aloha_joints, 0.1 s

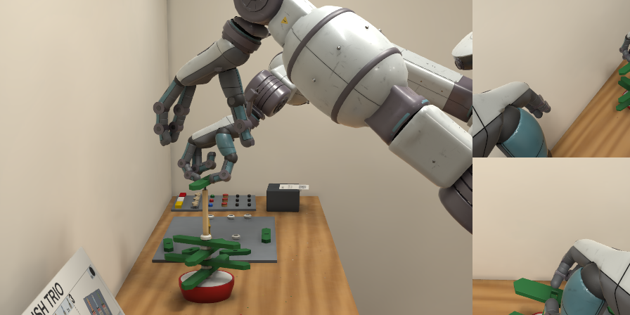R joints 148 6 -107 92 77 -53 103, 746 304 261, -2 39 -92, 100 3 -1, 10, tips 24 36 133, 26 76 136, 9 56 78. L joints 55 90 16 98 90 -91 8, 575 644 422, 0 0 -100, -100 0 0, 119, tips 21 14 152, 30 -130 154, 6 -130 154. Torso joints 362. Base. Camera 59 1730 585, 39 -91 -17, -92 -39 -1
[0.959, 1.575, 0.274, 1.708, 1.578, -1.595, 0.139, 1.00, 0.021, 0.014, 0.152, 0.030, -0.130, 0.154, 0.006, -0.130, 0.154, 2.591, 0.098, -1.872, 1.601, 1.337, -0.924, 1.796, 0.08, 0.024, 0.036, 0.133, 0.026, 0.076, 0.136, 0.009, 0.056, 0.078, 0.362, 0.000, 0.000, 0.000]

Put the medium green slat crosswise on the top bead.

[0.958, 1.578, 0.273, 1.708, 1.581, -1.592, 0.140, 1.00, 0.021, 0.014, 0.152, 0.030, -0.130, 0.154, 0.006, -0.130, 0.154, 2.582, 0.092, -1.879, 1.608, 1.312, -0.919, 1.829, 0.00, 0.024, 0.042, 0.131, 0.027, 0.069, 0.132, 0.009, 0.056, 0.078, 0.362, 0.000, 0.000, 0.000]
